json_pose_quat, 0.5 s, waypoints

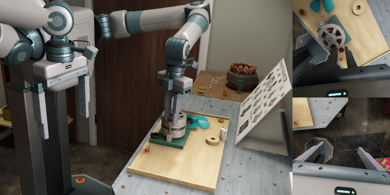R 457 -376 263, 0 0 -100, 0 -100 0, 128. L 543 54 126, -1 0 -100, 97 -26 -1, 26. Base. Camera 994 -867 635, -48 79 -39, 84 53 4
{"right": {"position": [0.457, -0.376, 0.263], "rotation": [0.001, -1.000, 0.001, 0.001], "gripper": 0.128}, "left": {"position": [0.543, 0.054, 0.126], "rotation": [0.002, -0.792, -0.610, 0.003], "gripper": 0.026}, "base": [0.000, 0.000, 0.000]}

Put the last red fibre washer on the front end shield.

{"right": {"rotation": [0.000, -1.000, 0.001, 0.000]}, "left": {"position": [0.525, 0.007, 0.136], "rotation": [0.000, -0.794, -0.608, 0.005], "gripper": 0.032}, "base": [0.000, 0.001, 0.000]}
